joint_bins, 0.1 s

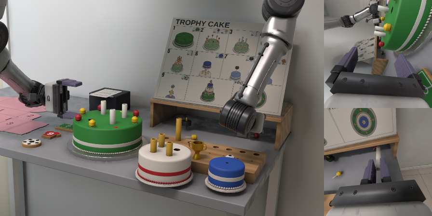R joints -44 32 -64 70 -77 -101 -15, -146 -372 98, 69 -63 -35, -67 -74 0, 14. L joints -3 21 -40 68 103 -96 -37, 148 96 110, -64 -77 0, 0 0 -100, 94. Torso joints 608. Base. Camera -1219 235 465, 92 -29 -26, -29 -96 4

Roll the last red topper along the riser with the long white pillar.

133 130 128 123 126 132 129 25 128 128 128 128 128 128 128 255 128 128 128 128
